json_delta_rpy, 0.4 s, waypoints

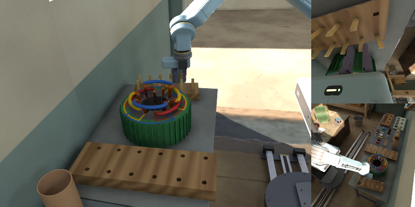R 614 -16 93, 1 0 -100, -99 -16 -1, 22. Base. Camera 471 864 561, 24 -80 -55, -97 -24 -8

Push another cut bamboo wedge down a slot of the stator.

{"arm": {"position": {"x": 0.5, "y": -1.4, "z": -0.7}, "rotation": {"roll": 0.0, "pitch": 0.0, "yaw": -0.1}, "grip": 0.00}, "base": {"forward": 0.0, "left": 0.1, "turn_left": 0.0}}
